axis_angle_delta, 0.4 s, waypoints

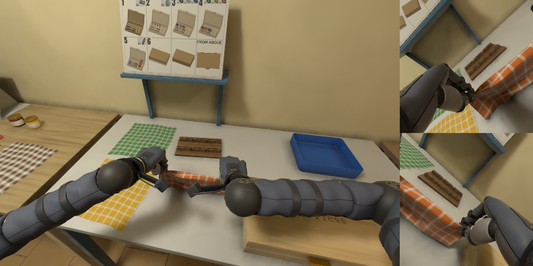R 493 -70 108, 32 -3 -95, 95 0 32, 0, tips 14 38 124, 23 48 125, 5 51 126, -12 47 122, -28 49 109. L 526 142 108, 32 -6 -95, -90 28 -32, 0, tips 17 -38 124, 23 -51 126, 4 -47 124, -13 -47 122, -27 -48 109. Base. Head 1 38. Camera 137 2 574, 79 2 -62, 3 -100 0

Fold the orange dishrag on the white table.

right position: -3.0 0.6 -2.3; rotation: -0.08 -1.00 0.01 3.4; thumb: 0.5 2.9 -1.3; index: -0.4 -1.7 -0.8; middle: 0.0 -0.9 -0.4; ring: 0.0 0.0 0.0; little: 0.0 0.1 0.0
left position: -2.9 0.5 -2.2; rotation: -0.19 -0.98 0.01 3.2; thumb: 0.2 -2.7 -1.2; index: -0.4 1.7 -0.8; middle: 0.1 0.7 -0.3; ring: 0.0 0.0 0.0; little: 0.0 0.0 0.0
base: 0.0 0.0 0.0
